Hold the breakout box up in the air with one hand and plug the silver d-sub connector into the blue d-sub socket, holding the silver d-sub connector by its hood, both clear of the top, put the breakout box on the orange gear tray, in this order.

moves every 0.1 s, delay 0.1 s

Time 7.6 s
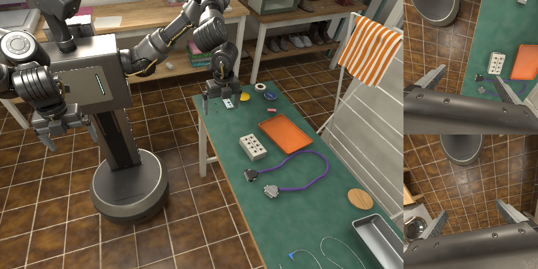C548 R402636364500600500596500529110e339556388 L517648415500600500596500529110e508571477

hold
R500502500 L500502500
R500506500e500506500 L500506500e500506500
R500513500e500513500 L500513500e499513500
R500519500e500519500 L500519500e500519500
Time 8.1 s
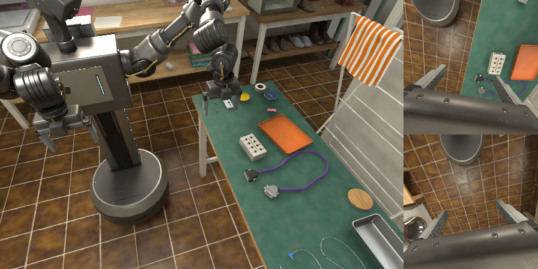C548 R402638364500600500596500529110e339557387 L517650415500600500596500529110e508572477

R500524500e500522498 L499524500e501523500
R499525500e500523498 L499525500e502524500
R499525500e500523498 L500525500e501524500
R500523500e500522500 L500522500e500522500
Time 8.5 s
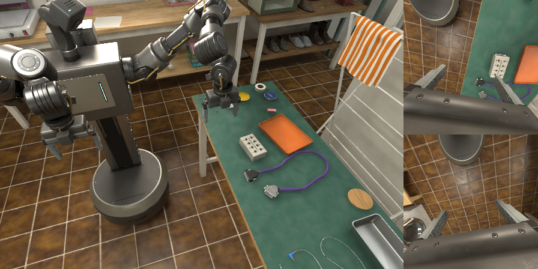C548 R402648364500600500596500529110e339566387 L517660415500600500596500529110e509581477

R500521500e500521500 L500521500e500522500
R499521500e500521500 L500521500e500522500
R499521500e500522500 L500522500e500522500
R500521500e500522500 L499521500e500521500
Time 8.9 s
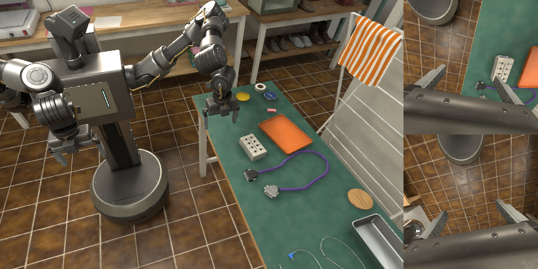C548 R402657364500600500596500529110e339575387 L517669415500600500596500529110e509590477

R500521500e500521500 L499521500e500521500
R500520500e500520500 L500520500e500520500
R499520500e500520501 L500520500e500520500
R500519500e500520501 L500519500e499520500
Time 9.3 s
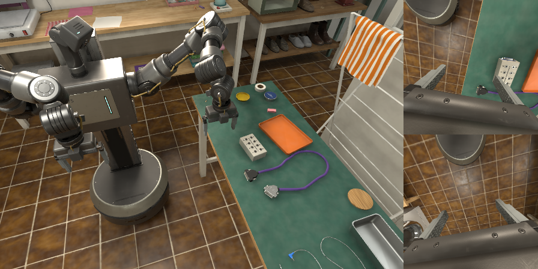C548 R402666364500600500596500529110e339584387 L517678415500600500596500529110e509599477

R500521500e500521500 L500520500e500521500
R500520501e500521500 L500520500e500521500
R500517500e500519502 L500517500e498519500
R500512500e500516504 L499511500e497515500
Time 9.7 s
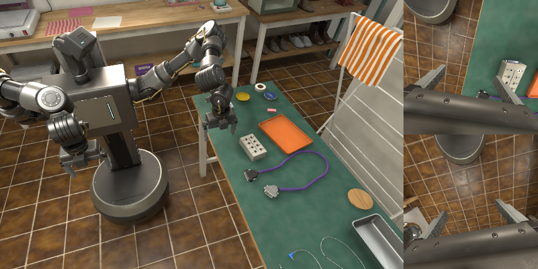C548 R402674364500600500596500529110e339592387 L517687415500600500596500529110e509608477

L499505500
hold
R499500500
hold
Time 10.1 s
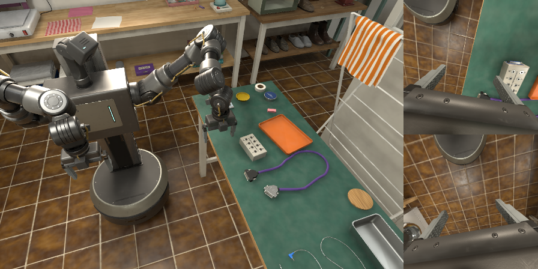C548 R402676364500600500596500529110e339596388 L516689415500600500596500529110e508612477

hold
R504501500500504498460 L507502501500499500492e497497500
R509502501501510495460 L516504502e496496500
R517503502503518490460 L530507504499497500500e500501499
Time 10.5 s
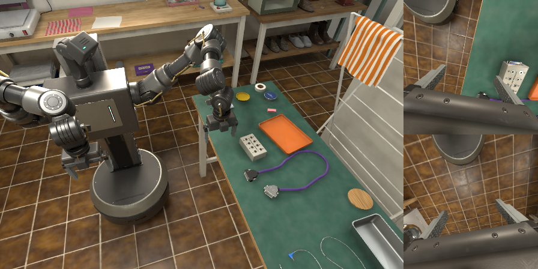C548 R403676364502600500597498525110e339597387 L518689415500600500596500530108e508611477

R524504503505525486500 L543511504499496499500
R531505503508532483473 L555514506499495499500
R535506503511536481500 L562516506499494499500
R536505504515537480500 L559515506499495499500
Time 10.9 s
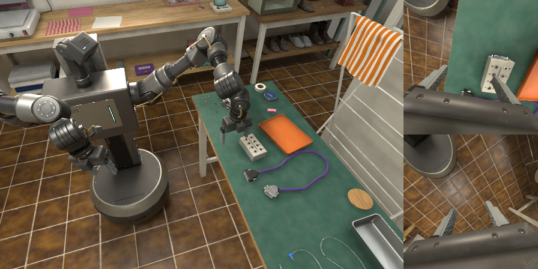C548 R414678365523597504597478486068e334603377 L537694418500600499594501535102e509613475

R536504504517537480500 L551513506499495499500
R536504504520536481500 L537509505
R536504504523534481500 L523506503499498499500
R536504504526532481500 L512503501
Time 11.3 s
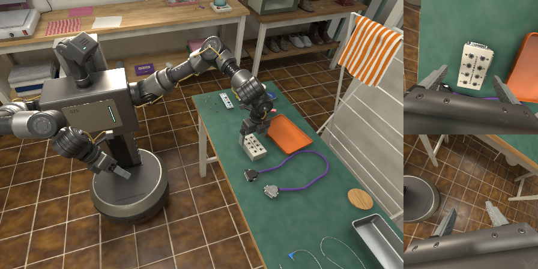C548 R429680367551586508567467433068e330617363 L556699420500600497592501540102e513619469

R535503504528530482500
R535503504530528482500 L500499499500500499500
R535502504532527482500
R535502504534524483500
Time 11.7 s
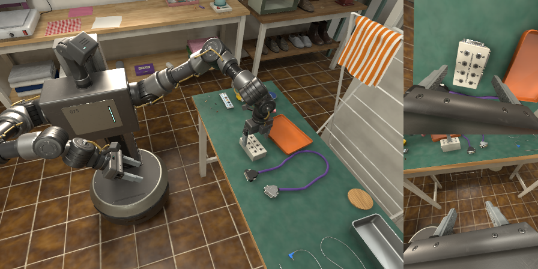C548 R444681368575565512524490403068e330635352 L558699420501600497591500541102e514620468

R534502505536521483500
R534502504538518483500e510559490
R534502504539516483500e515562495
R534501504540513484500
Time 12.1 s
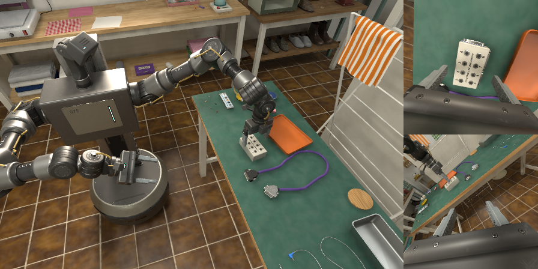C548 R458682370591538515498539408068e333658346 L558699420501600497591500541102e514620468

R533502505540510484500
R529502503537507485500
R524501502532505488500
R517500503523502491500
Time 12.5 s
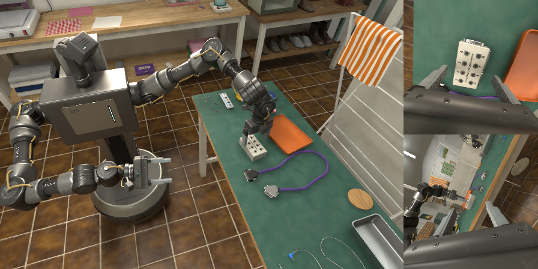C548 R471683371598510516500582443068e341685348 L558699420501600497591500541102e514620468

R511500503515501493500
R505500501
R501500500502500499500
hold
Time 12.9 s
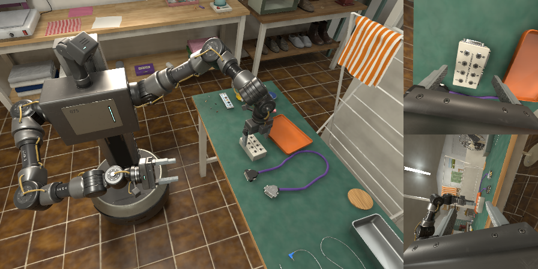C548 R475683371599500515506591459068e345696352 L558699420501600497591500541102e514620468

hold
L500501500
L499504500
L499508500
L499511500
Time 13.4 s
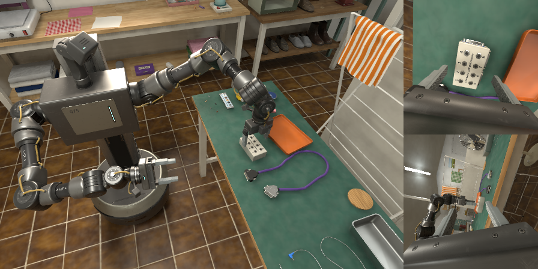C548 R475683371599500515506591459068e345696352 L558700420501600497591500541102e514620468

L499515500
L500517500
L500517500
L500514500
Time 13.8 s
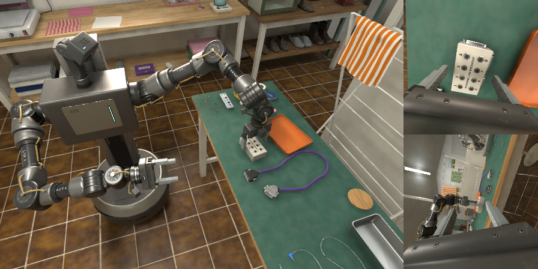C548 R475683371599500515506591459068e345696352 L558706420501600497591500541102e516623469

L499510500
L499506500
L500503500
hold
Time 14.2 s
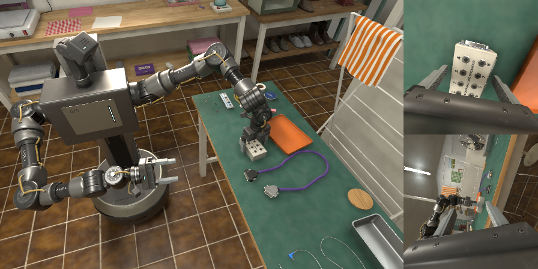C548 R475683371599500515506591459068e345696352 L558710420501600497591500541102e517626469

hold
L499499500500500500460
L499499500500500500460
L500500500500500500460
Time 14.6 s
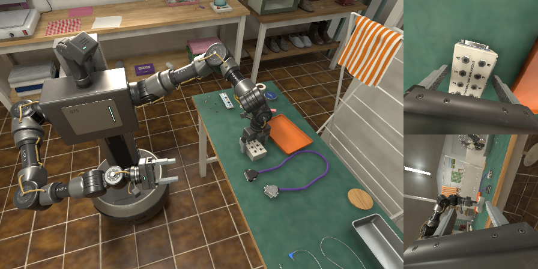C548 R475683371599500515506591459068e345696352 L558711420501600497591500541100e518626469

L500500500500500500460
L500500500500500500490
L500500500500500500490
L500500500500500500490
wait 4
L500495500
L499488500
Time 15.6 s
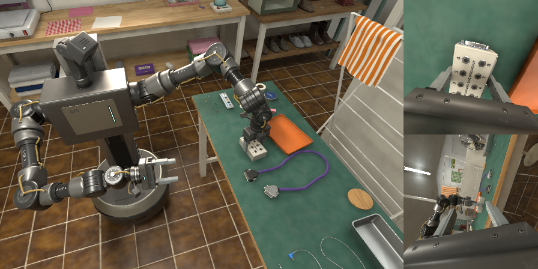C548 R475683371599500515506591459068e345696352 L558710419501600497591500541076e518626469

L498478499500502500500
R499499501 L495471497499504499500
L488468491498510499500
L481472486497517499500
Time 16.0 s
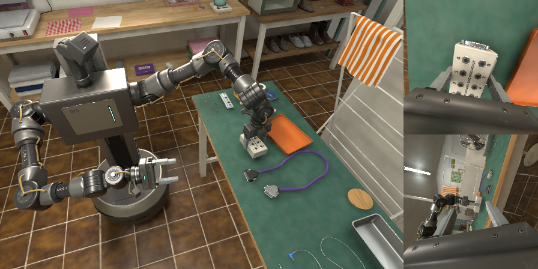C548 R475683371599500515506591459068e345696352 L557703419501600496592500538076e515622469

L473479479496525498500
L467485474494531497500
L463488471493534496500
L462490471494535496500
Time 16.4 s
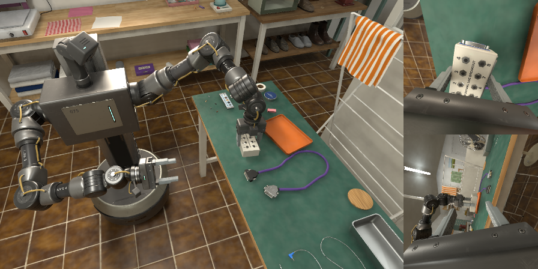C548 R475683371599500515506591459068e345696352 L547695411502599490600498506076e511616471

L462490471494535495500
L462490470493535494500
L462490471493535493500
L461490471494535492500
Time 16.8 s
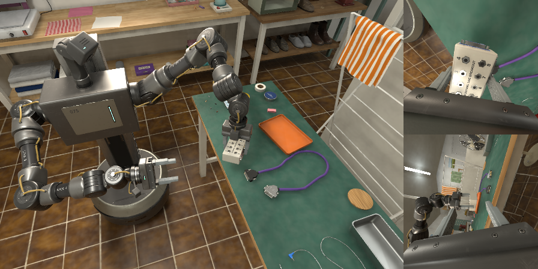C548 R475683371599500515506591459068e345696352 L531691399502598480590489458076e508612472

L462490471494534491500
L461490470493534490500
L462490471493534489500
L463490471494533489500e496497489
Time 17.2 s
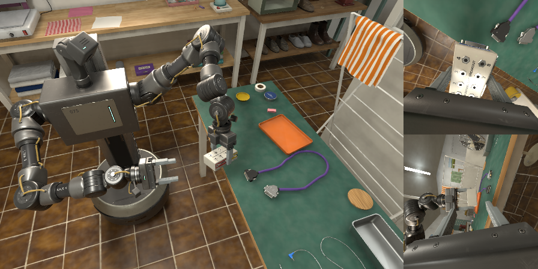C548 R475683371599500515506591459068e345696352 L516687386503595470557474422076e505608470

L466491474494530489500e499500488
L471492477495525490500e501503489
L479494484496518493500
L487496491498511496500
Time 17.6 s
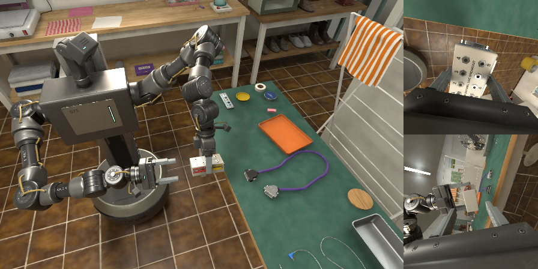C548 R475683371599500515506591459068e345696352 L501684375503592462513462409076e503607464

L493497496499506498500
hold
L500499500499500500500
hold
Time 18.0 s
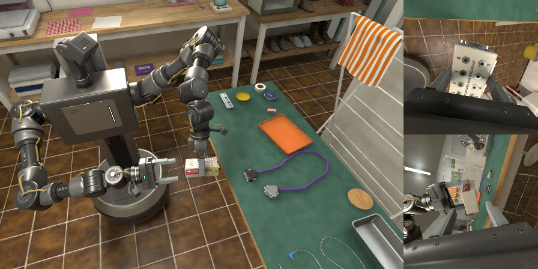C548 R475683371599500515506591459068e345696352 L498683373502592460502460408076e503607463

hold
R502500500
R506500501
R513499503
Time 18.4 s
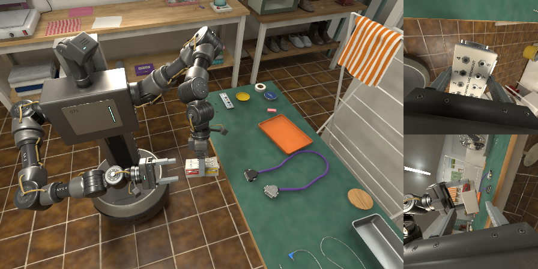C548 R475683371599500515506591459068e346696352 L498683372502591459502459409076e503607463

R519499504
R526500505
R530500505
R531499505500501501500
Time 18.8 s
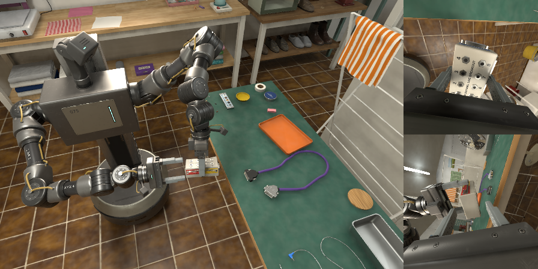C548 R483683373599500515506591459068e353695355 L498683372502591459502459409076e503607463

R528499504
R520499503
R512500502
R505500501 L499498500
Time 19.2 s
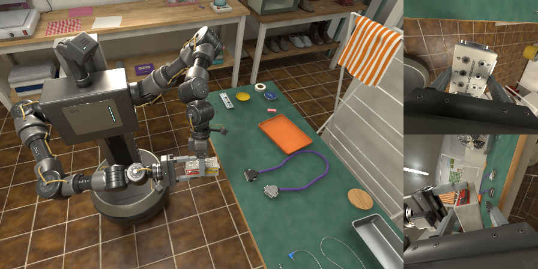C548 R495683374599501515505591459068e364692361 L498683373502591459502459409076e503607463

hold
hold
R499499501499500500460
R499499501500500500460
